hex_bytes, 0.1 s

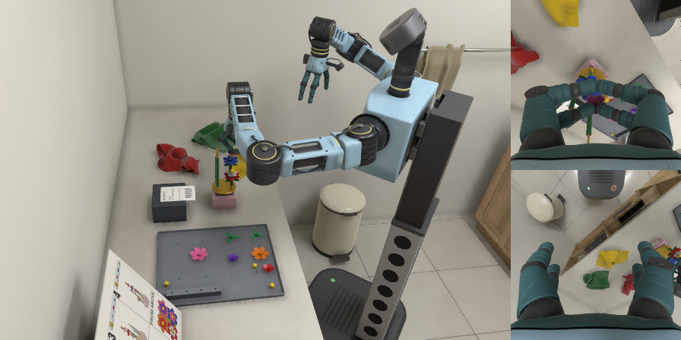R 243 667 1388, 0 100 0, -53 0 -85, 112, tips 19 -66 131, 19 66 131, -19 66 131, -19 -66 131. L -17 820 1212, 1 100 -1, 80 -1 -59, 0, tips 19 6 108, 19 -6 108, -19 -9 108, -19 9 108. Base. Camera 1855, 3 59 81, 100 -6 0

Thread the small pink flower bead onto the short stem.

8047FF7FF800800800000800800800800800800800800800800800800800800800800800800FF6800800800800800800800800800800800800800800800
